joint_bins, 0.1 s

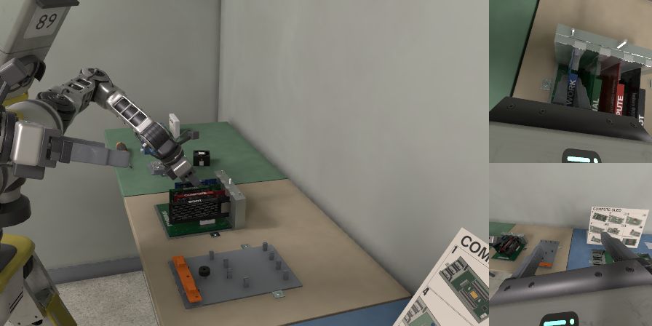R joints 8 75 52 140 -80 71 11, 337 -254 418, 83 48 -29, 54 -81 22, 110. L joints 60 94 -82 133 -142 60 79, 386 407 64, 56 23 -80, 39 -92 0, 12. Torso joints 412. Base. Camera 543 -867 665, -2 93 -38, 100 4 5

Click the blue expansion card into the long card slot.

128 128 128 128 128 128 128 255 128 128 128 128 128 128 128 63 128 128 128 128
